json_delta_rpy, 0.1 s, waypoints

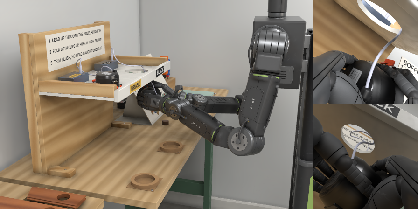R 533 -29 172, 92 23 -33, 35 -5 94, 76, tips 14 -5 105, 18 84 105, 1 84 105, -11 77 102, -23 77 91. L 527 -12 177, 35 -93 -13, -93 -33 -17, 75, tips 11 1 104, 18 -88 103, 3 -85 106, -11 -82 103, -23 -83 88. Base. Camera 106 1460 588, 25 -93 -28, -97 -26 -1

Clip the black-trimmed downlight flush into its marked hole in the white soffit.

{"right": {"position": {"x": 2.0, "y": 1.8, "z": -1.8}, "rotation": {"roll": -0.7, "pitch": 0.1, "yaw": -1.0}, "grip": 1.00, "thumb": {"thumb_x": -1.0, "thumb_y": -8.0, "thumb_z": -2.0}, "index": {"index_x": 0.0, "index_y": 7.0, "index_z": -2.0}, "middle": {"middle_x": 1.0, "middle_y": 8.0, "middle_z": -1.0}, "ring": {"ring_x": 0.0, "ring_y": 10.0, "ring_z": 0.0}, "little": {"little_x": -1.0, "little_y": 10.0, "little_z": -5.0}}, "left": {"position": {"x": -1.1, "y": -0.3, "z": 0.4}, "rotation": {"roll": 0.2, "pitch": -0.1, "yaw": -0.3}, "grip": 0.76, "thumb": {"thumb_x": 1.7, "thumb_y": -31.5, "thumb_z": -0.9}, "index": {"index_x": -1.0, "index_y": 13.9, "index_z": 3.2}, "middle": {"middle_x": 0.9, "middle_y": 18.4, "middle_z": -0.2}, "ring": {"ring_x": 0.4, "ring_y": 5.6, "ring_z": 0.6}, "little": {"little_x": 0.2, "little_y": 1.1, "little_z": 0.5}}, "base": {"forward": 0.0, "left": -0.1, "turn_left": 0.0}}
